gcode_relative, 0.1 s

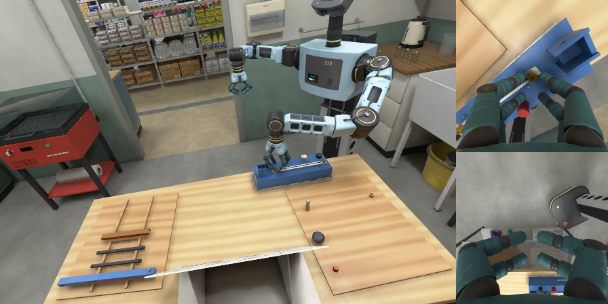R 362 -341 234, 0 0 -100, -87 50 0, 13, tips 19 -15 109, 19 14 109, -19 15 109, -19 -15 109. L 539 117 93, 0 0 -100, 36 -93 0, 20, tips 19 18 131, 19 -18 131, -19 -19 131, -19 18 131. Base. Camera 1083 678 770, -39 -70 -60, -81 57 -14

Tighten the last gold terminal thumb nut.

T1 G91 G1 X0.0 Y0.0 Z0.0 A0.0 B0.0 C0.0 S12.5
T2 G91 G1 X0.0 Y0.0 Z0.0 A0.0 B0.0 C0.0 S11.4
T2 M100 (thumb) 0.0 -3.0 0.0
T2 M100 (index) 0.0 3.0 0.0
T2 M100 (middle) 0.0 2.9 0.0
T2 M100 (ring) 0.0 -2.8 0.0
